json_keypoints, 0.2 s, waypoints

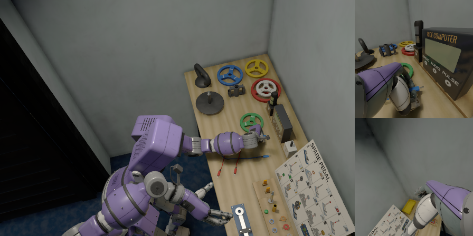R 382 -129 1465, 58 53 -62, 63 -77 -7, 96, tips 15 -12 123, 21 106 124, 4 106 125, -13 107 122. L 495 478 872, 42 14 -89, 31 -95 0, 1, tips 18 -34 106, 19 -57 108, 6 -43 67, -10 -40 59. Base. Camera 484 -520 2575, -23 51 -83, 96 24 -13
{"right": {"points": [313.0, -192.4, 1538.9, 345.7, -84.0, 1468.7, 419.1, -173.5, 1460.5], "thumb": [14.9, -12.0, 123.1], "index": [21.1, 105.6, 124.2], "middle": [3.9, 106.3, 125.3], "ring": [-12.5, 106.7, 121.6]}, "left": {"points": [444.4, 461.2, 979.4, 498.5, 468.2, 872.0, 492.0, 487.8, 872.0], "thumb": [17.6, -34.3, 106.0], "index": [18.5, -56.7, 107.6], "middle": [6.1, -43.3, 67.5], "ring": [-10.0, -40.3, 59.0]}, "base": [0.0, 0.0, 0.000]}

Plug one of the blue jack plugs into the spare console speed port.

{"right": {"points": [312.7, -193.0, 1538.8, 345.6, -84.5, 1468.7, 418.9, -174.1, 1460.5]}, "left": {"points": [449.5, 526.9, 999.7, 500.4, 542.0, 891.6, 491.3, 559.8, 891.6], "thumb": [17.8, -37.3, 104.4], "index": [19.2, -53.3, 105.8], "middle": [6.2, -44.3, 64.5], "ring": [-10.1, -42.2, 56.8]}, "base": [0.1, -0.1, 0.000]}
